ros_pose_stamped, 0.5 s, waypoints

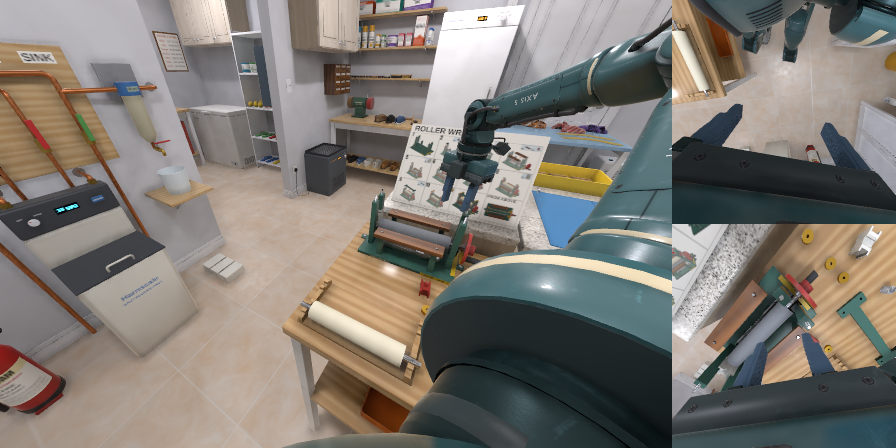R 310 -628 223, 1 -1 -100, -98 18 -1, 49. L 260 124 418, 0 0 -100, 0 100 0, 110. Base. Head -39 34. Camera 98 -55 510, 64 -51 -57, -62 -78 0
right_pose: {position: {x: 0.3099, y: -0.6281, z: 0.2233}, orientation: {x: -0.641, y: 0.768, z: -0.006, w: 0.001}}
right_gripper: {position: 0.0494}
left_pose: {position: {x: 0.2604, y: 0.1240, z: 0.4184}, orientation: {x: 0.000, y: -1.000, z: 0.001, w: 0.000}}
left_gripper: {position: 0.1100}
base: {forward: 0.0000, left: 0.0000, turn_left: 0.000}
head: {pan: -0.674, tilt: 0.601}

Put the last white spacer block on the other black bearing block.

right_pose: {position: {x: 0.1225, y: -0.6883, z: 0.2137}, orientation: {x: -0.418, y: 0.909, z: -0.007, w: -0.003}}
left_pose: {position: {x: 0.2603, y: 0.1242, z: 0.4184}, orientation: {x: 0.000, y: -1.000, z: 0.000, w: 0.000}}
base: {forward: -0.0001, left: 0.0000, turn_left: 0.000}
